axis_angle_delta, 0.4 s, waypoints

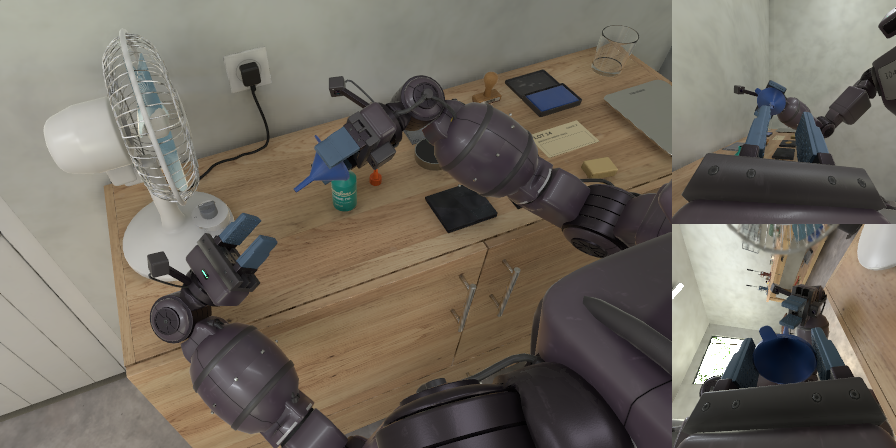R 593 184 231, -24 96 -14, 46 -1 -89, 63. L 538 314 191, 14 -80 58, -95 -27 -15, 34. Camera 76 340 745, 60 -19 -77, -36 -93 -5

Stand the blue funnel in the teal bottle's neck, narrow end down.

right position: 2.4 -1.5 -0.2; rotation: -0.93 -0.35 0.16 17.4; gripper: 6.1
left position: -0.7 1.3 -0.4; rotation: 0.19 -0.29 -0.94 0.1
